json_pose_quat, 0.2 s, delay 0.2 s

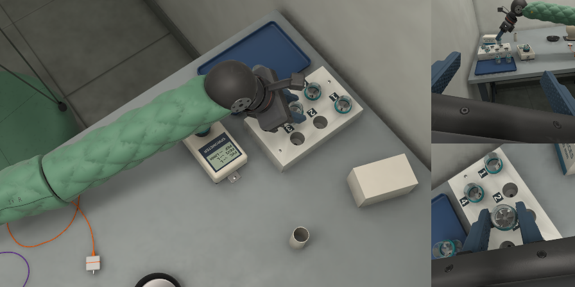R 941 -201 113, 61 21 -77, 33 -94 0, 35. L 548 268 265, 59 -80 -7, -78 -54 -31, 110. Camera 829 -683 1076, -4 38 -92, 100 6 -1
{"right": {"position": [0.941, -0.201, 0.113], "rotation": [0.058, -0.926, -0.158, -0.337], "gripper": 0.035}, "left": {"position": [0.548, 0.268, 0.265], "rotation": [0.207, 0.592, -0.431, 0.649], "gripper": 0.110}}

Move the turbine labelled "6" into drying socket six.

{"right": {"position": [0.892, -0.206, 0.098], "rotation": [0.057, -0.926, -0.160, -0.337], "gripper": 0.026}}
